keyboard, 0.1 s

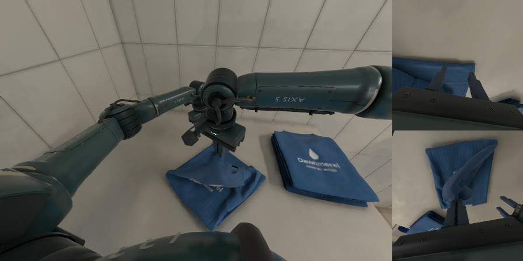R 70 314 279, 12 98 15, -74 -1 67, 3. L 36 435 510, 13 99 -6, 81 -7 58, 50. Base. Head 18 40. Camera 1341, 0 64 77, 100 0 0

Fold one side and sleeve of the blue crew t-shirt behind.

R> x2 L> d4 i1 e3
